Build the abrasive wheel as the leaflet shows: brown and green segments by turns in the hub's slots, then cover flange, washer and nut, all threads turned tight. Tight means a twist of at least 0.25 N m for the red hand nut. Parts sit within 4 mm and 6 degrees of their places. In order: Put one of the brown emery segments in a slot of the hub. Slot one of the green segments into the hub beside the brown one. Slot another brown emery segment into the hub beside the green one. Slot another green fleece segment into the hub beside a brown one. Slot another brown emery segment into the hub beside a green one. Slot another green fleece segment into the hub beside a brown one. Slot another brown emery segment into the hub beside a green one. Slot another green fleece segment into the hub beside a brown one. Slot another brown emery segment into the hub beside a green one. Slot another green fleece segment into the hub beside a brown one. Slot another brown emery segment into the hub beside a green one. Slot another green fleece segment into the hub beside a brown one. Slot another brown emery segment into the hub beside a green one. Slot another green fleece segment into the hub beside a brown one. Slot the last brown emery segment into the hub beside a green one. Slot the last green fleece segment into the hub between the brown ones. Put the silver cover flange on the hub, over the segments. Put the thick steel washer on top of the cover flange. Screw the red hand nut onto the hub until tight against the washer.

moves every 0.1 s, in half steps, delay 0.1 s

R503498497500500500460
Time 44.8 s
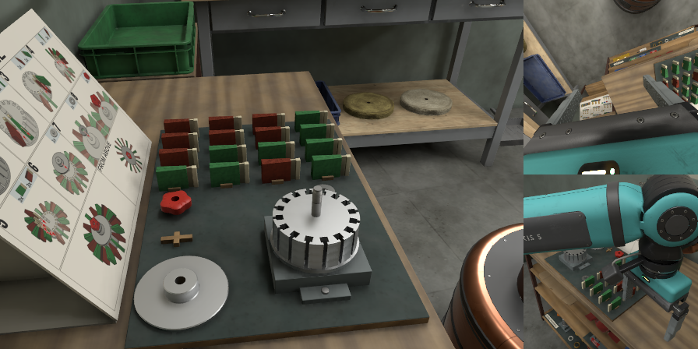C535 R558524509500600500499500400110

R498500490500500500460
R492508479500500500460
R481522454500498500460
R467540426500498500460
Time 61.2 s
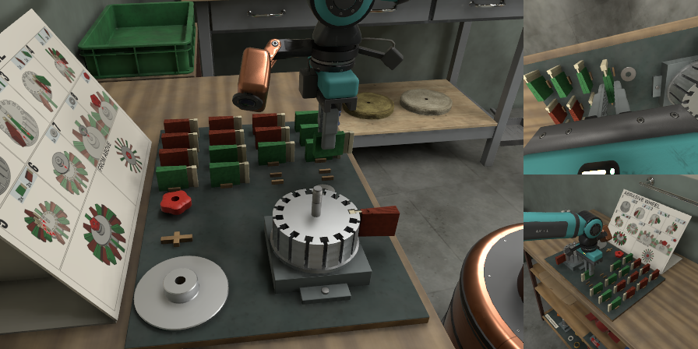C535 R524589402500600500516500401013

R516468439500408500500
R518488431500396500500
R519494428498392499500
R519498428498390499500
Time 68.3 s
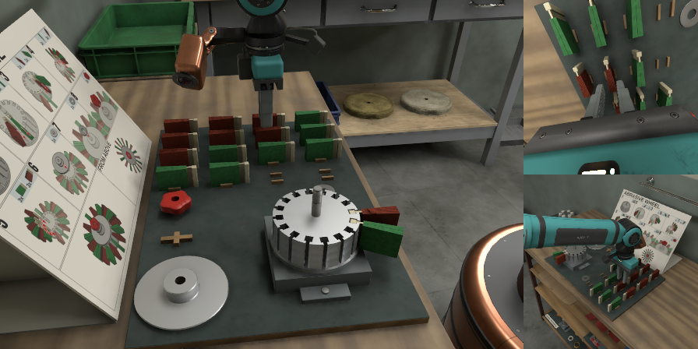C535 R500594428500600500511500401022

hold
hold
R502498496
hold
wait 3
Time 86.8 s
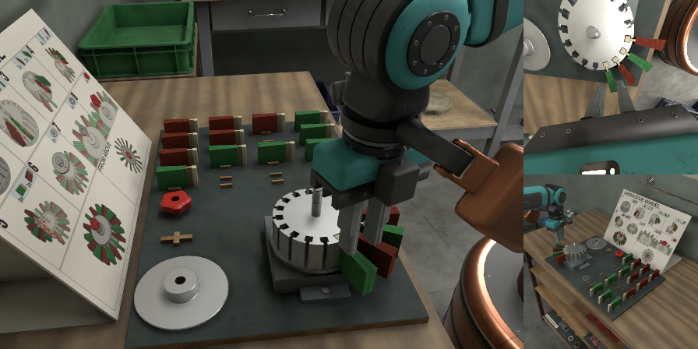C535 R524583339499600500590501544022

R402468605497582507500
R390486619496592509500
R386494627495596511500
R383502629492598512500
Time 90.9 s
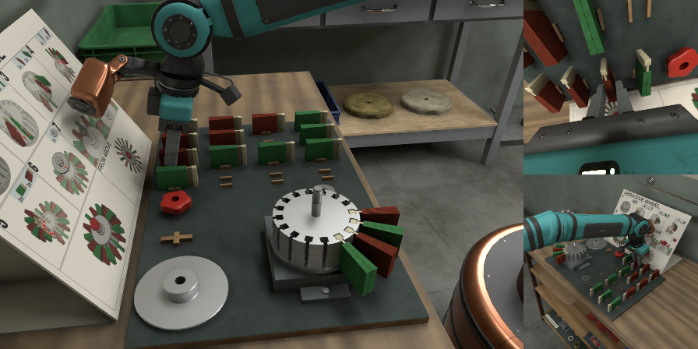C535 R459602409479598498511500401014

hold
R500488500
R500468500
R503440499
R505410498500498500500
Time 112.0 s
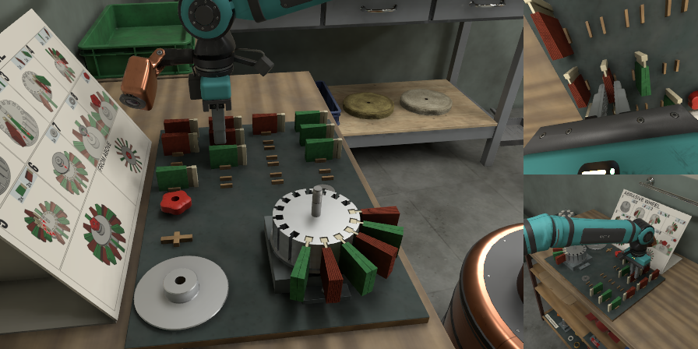C535 R479600425500600500511500401013

R504400491500496500500
R511392470500492500500
R517400442500484500500
R527428405500476500500
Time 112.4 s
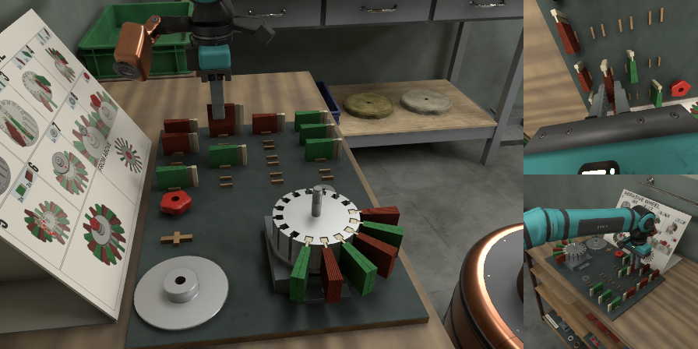C535 R480585421500600500515500401013

R534458375500468500500
R541480354500462500500
R543492344500460500500
R545496341498458499500
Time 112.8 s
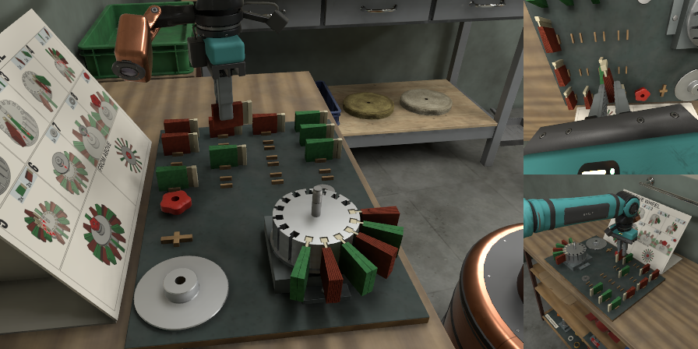C535 R484580403500600501531501405013

R548496339498458499500
R548498339498458499500
R546498339498458499500
R546498339497458501500
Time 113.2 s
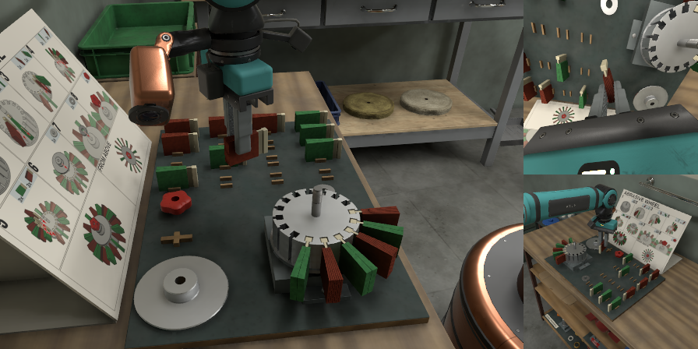C535 R491580378500600501552501414013

R546498339497458501500
R544500347498460499500
R541502359498462499500
R534510390498470499500
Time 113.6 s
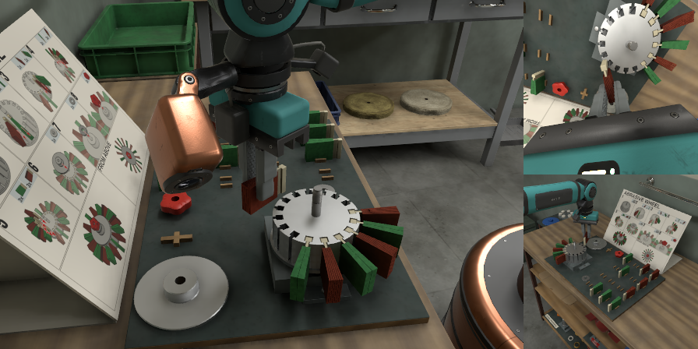C535 R498580352500600501570501429013

R524516421498480499500
R515514456498488499500
hold
hold
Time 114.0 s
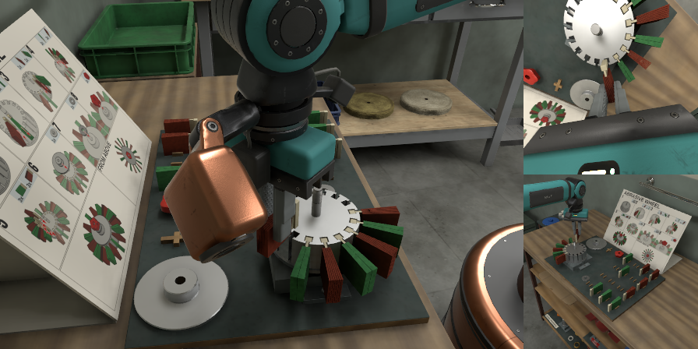C535 R501582339500600500578500438013

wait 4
R501496503
R502496505
hold
hold
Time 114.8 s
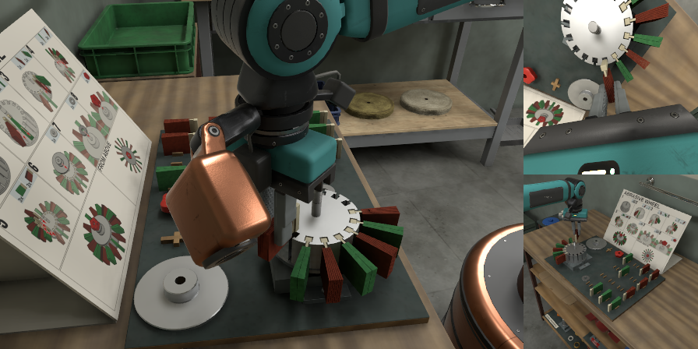C535 R501582339500600500578500438013

hold
hold
R501502503500502500500
R501506503
R502512501
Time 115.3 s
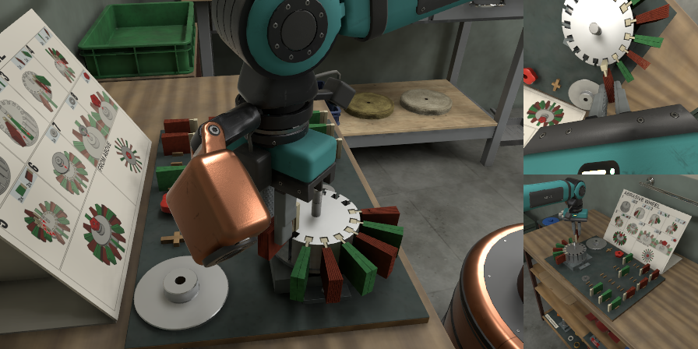C535 R501583339500600500578500437013

R502518501
R502526501
R501536503
R503542503
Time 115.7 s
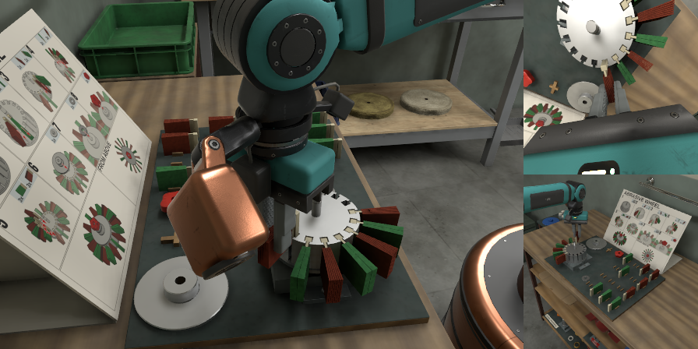C535 R501586339500600500578500437013

R504542502
R504534502
R502524501
hold
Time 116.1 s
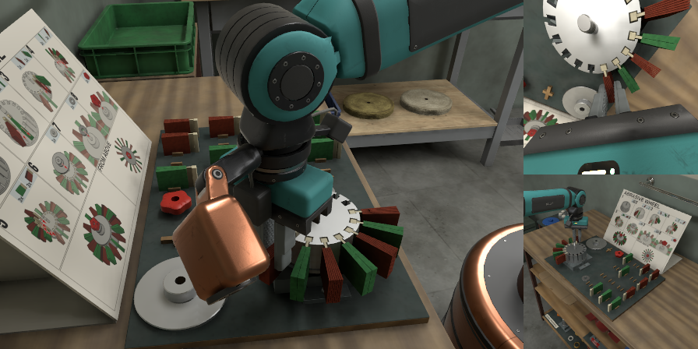C535 R502593339500600500578500437013

hold
hold
hold
R501498503499500502510
R501498503499500502509
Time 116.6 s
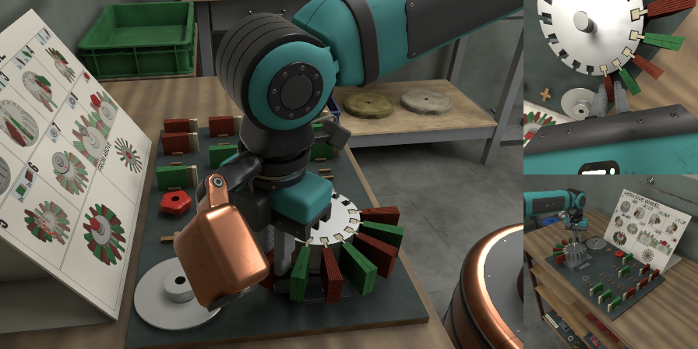C535 R502594339500600500578500437013

hold
hold
R502486501
R502468501
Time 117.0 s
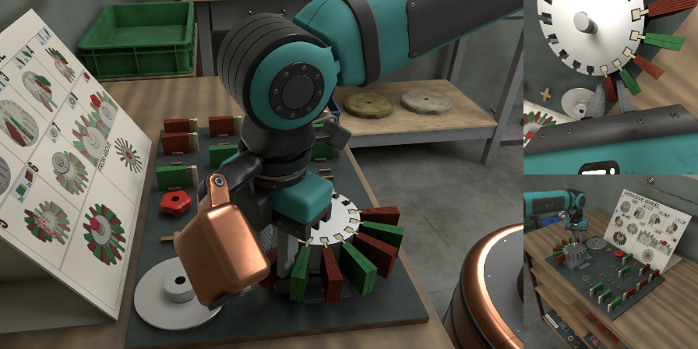C535 R501594340500600500578500437022

R504440506500502500500
R506412516500504500500
R513404539500512500500
R519416570500520500500
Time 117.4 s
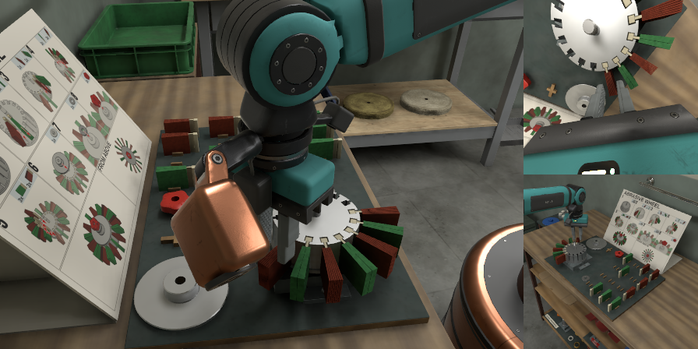C535 R502587340500600500577500436022

R530442603500530500500
R536470630500538500500
R541490648500542500500
R543506657500544500500
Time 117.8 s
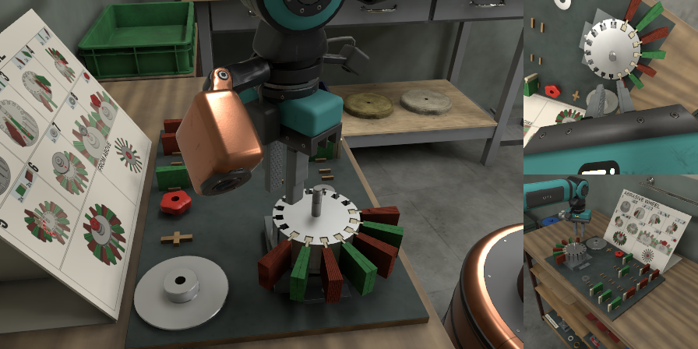C535 R506577357500600500565500424022

R544520660500546500500
R544536660502546501500
R544550660503546499500
R544560660503546499500
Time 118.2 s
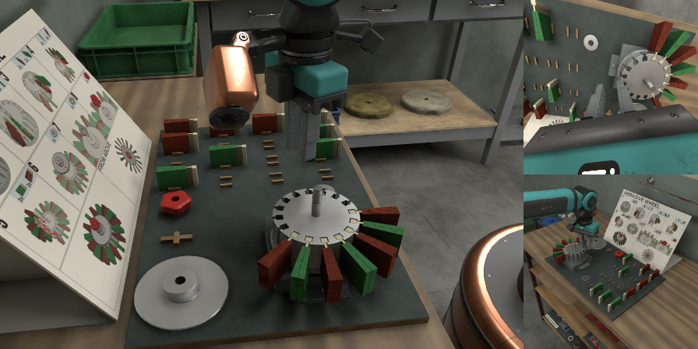C535 R513580382500600499544499410022

R543562657503546499500
R540560650502544501500
R535550627502536501500
R527536596502526501500
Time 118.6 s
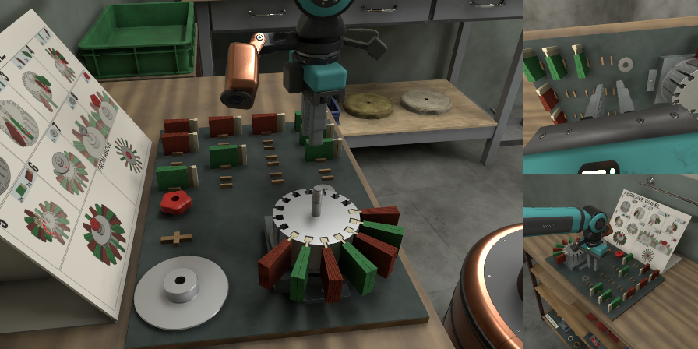C535 R519589403500600499523499403022

R519522561502516501500
R510512531
hold
hold
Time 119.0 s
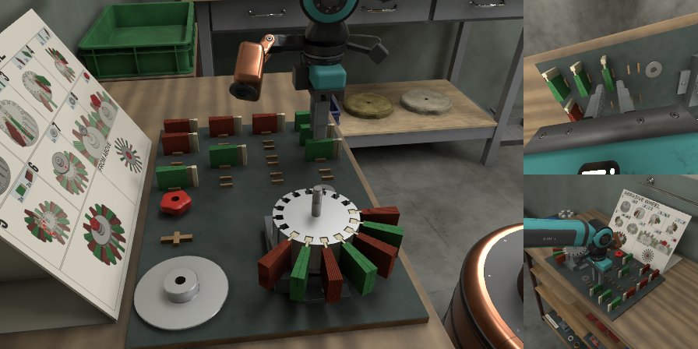C535 R522594416500600500511500401022

hold
R502498501
hold
R502506501
R502518501
R502532501
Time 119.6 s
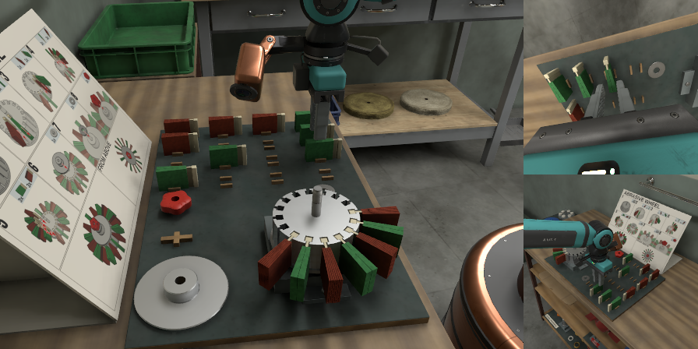C535 R522595417500600500511500401022

R503540499
R503536499
R501526498
R500514500
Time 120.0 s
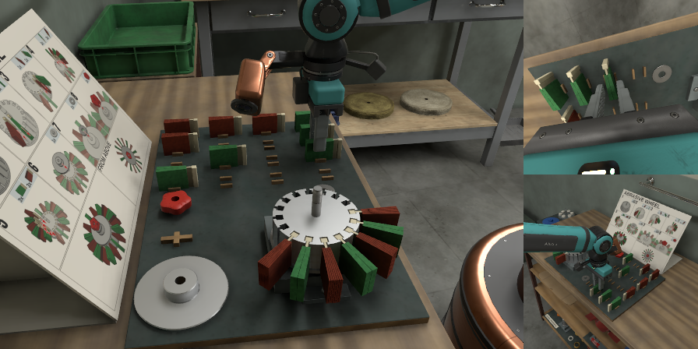C535 R522601416500600500511500401022

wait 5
R503498499
hold
hold
R501498498500500500478
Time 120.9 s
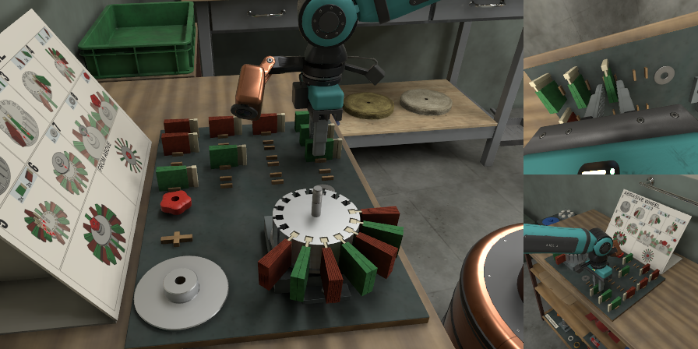C535 R522602416500600500511500401022

hold
hold
R503498499
R503488499
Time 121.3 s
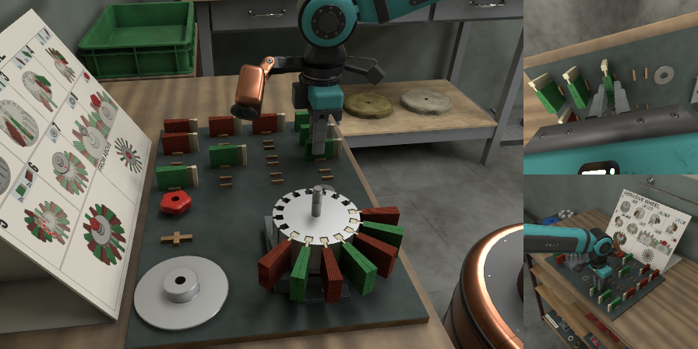C535 R522602416500600500511500401013

R503468499
R503440499
R501410498
R495392482500498500500
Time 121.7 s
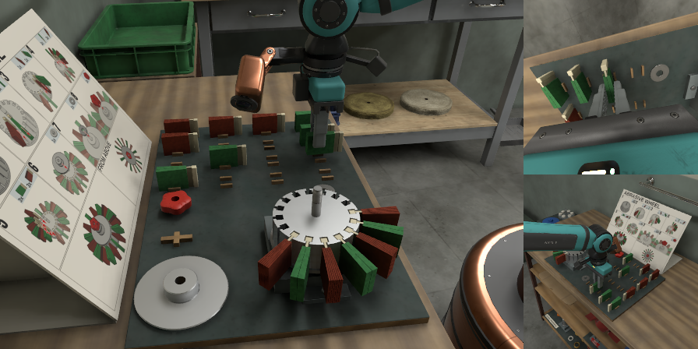C535 R522597416500600500511500401013

R486384459500494500500
R474398427500488500500
R462424393500484500500
R454454368500480500500
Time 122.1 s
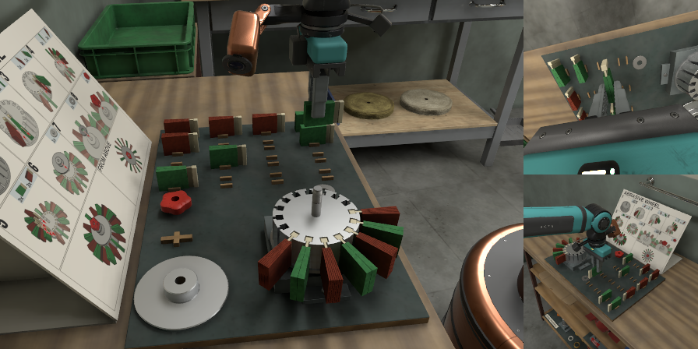C535 R520580409499600500515500401013

R448478352498476499500
R447490345498476499500
R445496344498474499500
R444498341498476499500
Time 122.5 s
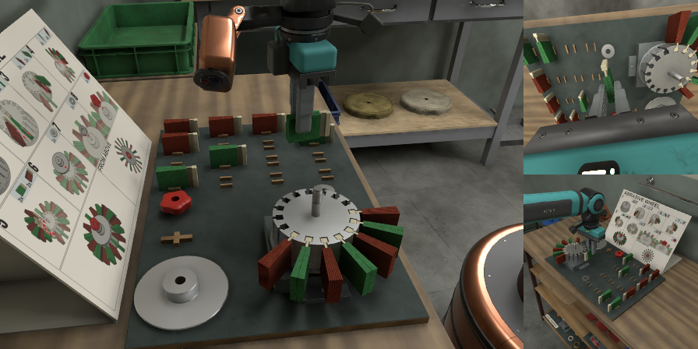C535 R510576383500600501529501404013

R443500343497476501500
R446502347497476501500
R449506354499476502500
R457518376500480500500
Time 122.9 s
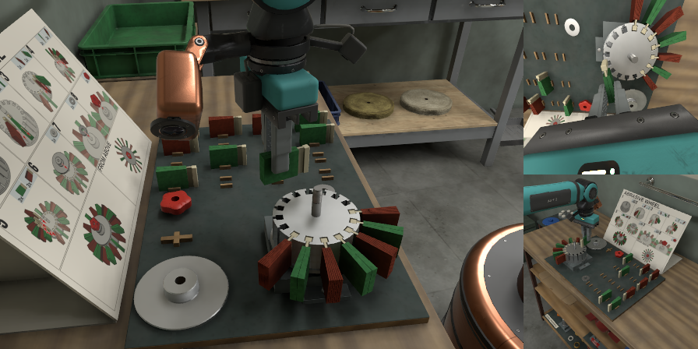C535 R502576361500600500540500408013

R467536407500486500500
R480540441498490499500
R489528471
R496512489497498501500
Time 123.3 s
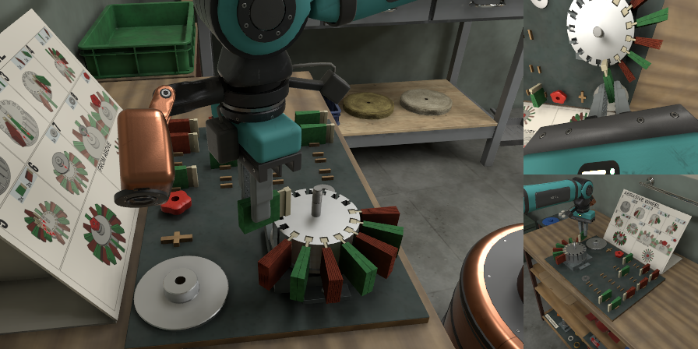C535 R496581346500600501548500412013

R501502498
hold
hold
hold
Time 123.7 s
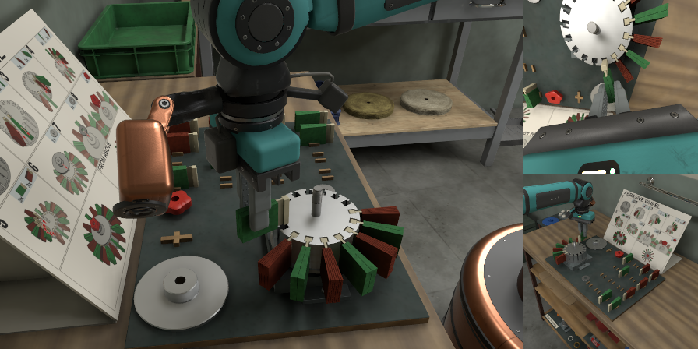C535 R496583345500600500548500412013

hold
hold
R500496504
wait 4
R504502502
R504506502
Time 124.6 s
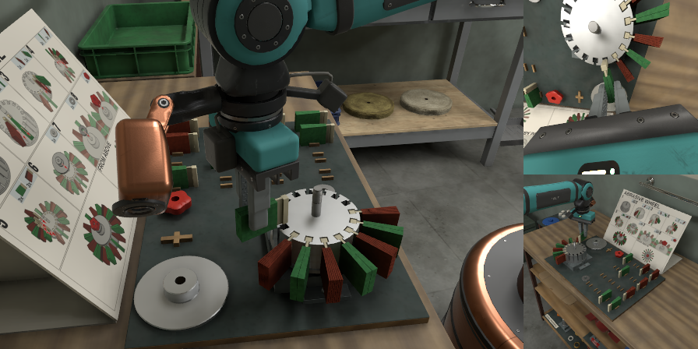C535 R496583346500600500548500412013

R504512502
R501516503
R501526503
R501536503
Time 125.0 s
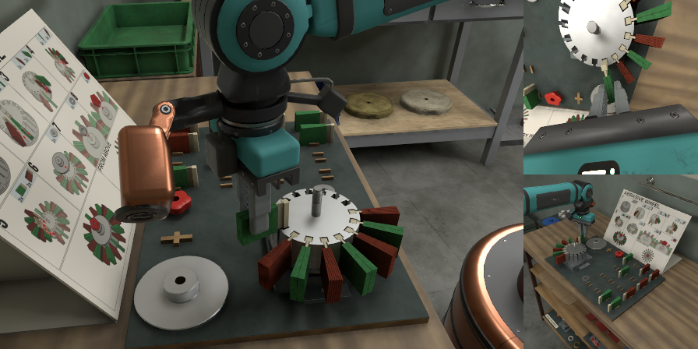C535 R496585346500600500548500412013

R504542502
R502542501
R502534501
R502524501
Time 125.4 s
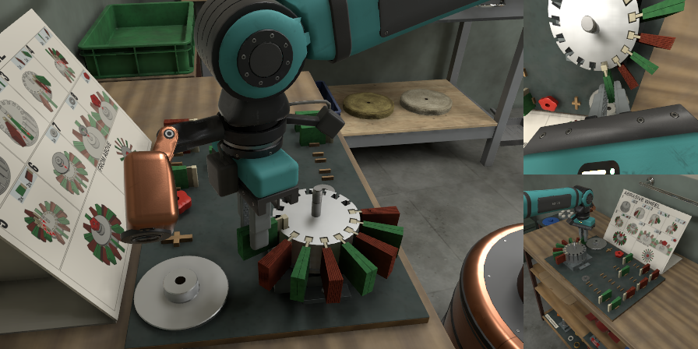C535 R496592346500600500548500412013

R501514503
hold
hold
R502498501
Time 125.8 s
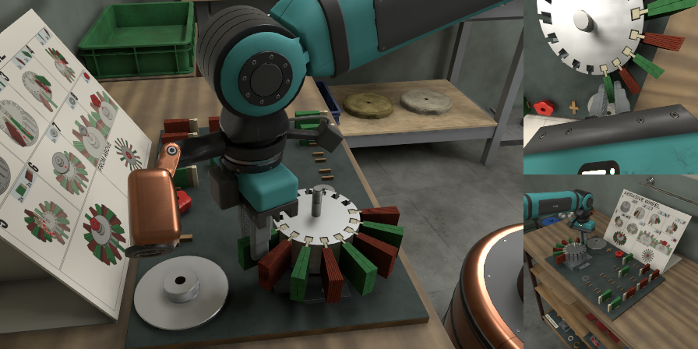C535 R496594346500600500548500412013

hold
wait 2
R502498501500500500510
R502498501500500500509
hold
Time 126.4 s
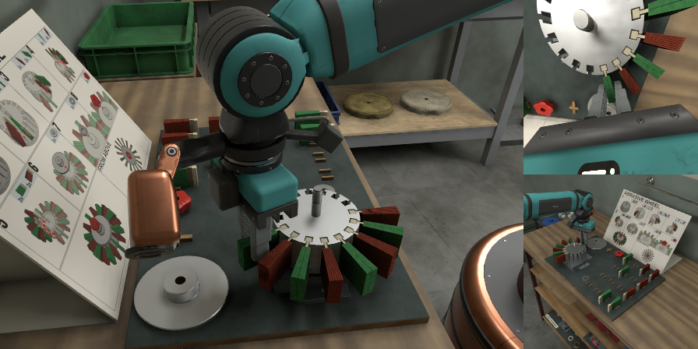C535 R496595346500600500548500412023

R503496503
R503492503
R503474503
R501454503
R501448503
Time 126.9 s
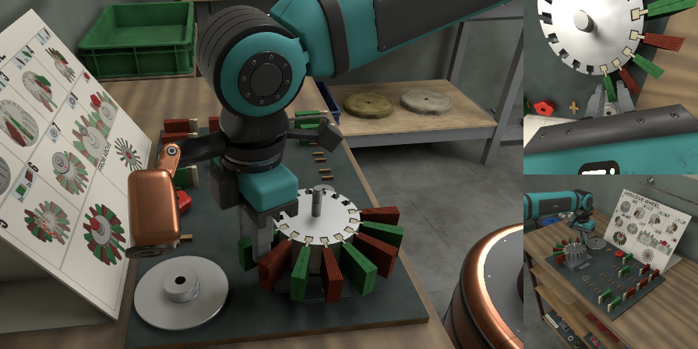C535 R496594346500600500548500412022

R502456510
R502474529500502500500
R503484556500506500500
R502492593500512500500
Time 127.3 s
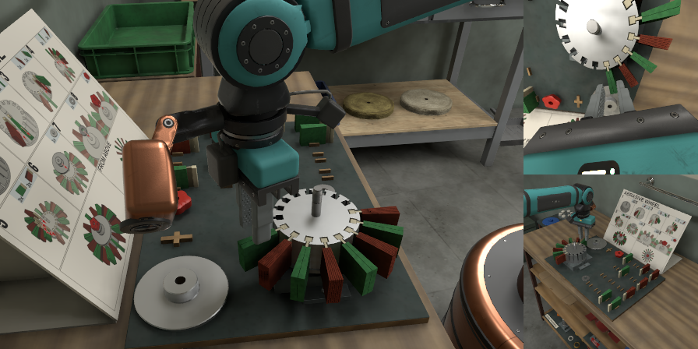C535 R496587347500600500548500412022

R504496622500514500500
R503500644500518500500
R507502652500518500500
R505504656500518500500
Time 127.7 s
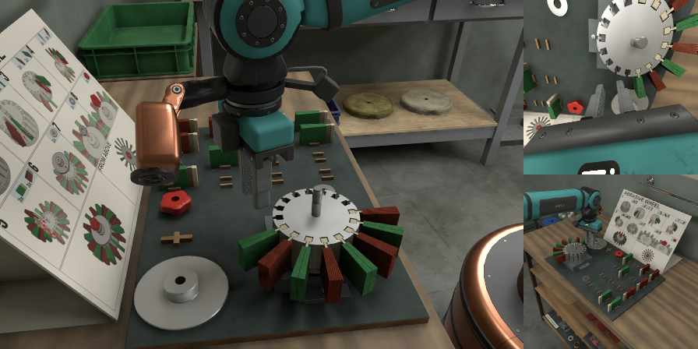C535 R496587364500600500541500409022

R507508656502518501500
R506512658502518501500
R506514658502518501500
R504516657502518501500
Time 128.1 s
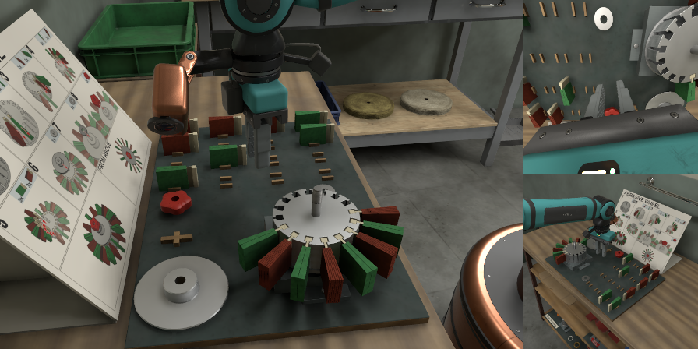C535 R497588392500600500531500405022

R504518657502518501500
R504520657502520501500
R505518656502520501500
R506516649502518501500
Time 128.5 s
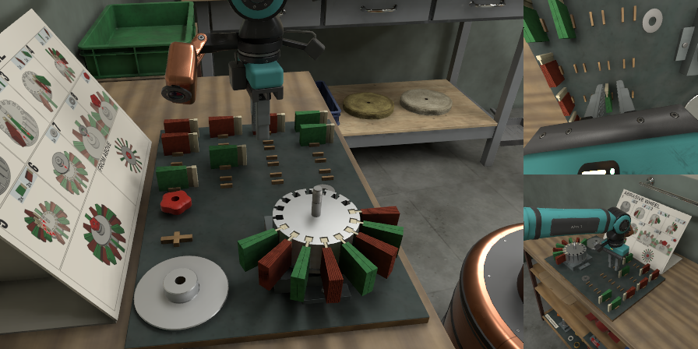C535 R497591414500600500522500402022

R505514636502516501500
R504510609501512498500
R502506578501508498500
R502502545
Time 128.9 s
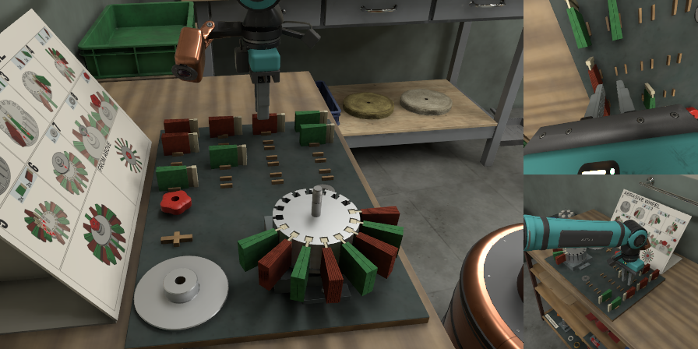C535 R498594436500600499512499401022

R502498521502502501500
hold
hold
R503498499
